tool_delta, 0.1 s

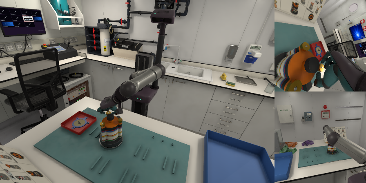R -138 496 624, 2 94 34, -100 1 3, 20, tips 17 22 107, 17 71 108, 6 44 74, -10 41 66, -21 39 59. Base. Camera 661, 3 47 88, 100 -6 0

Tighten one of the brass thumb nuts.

R501503500481500450499t500499500i500500500m500500500l500500499
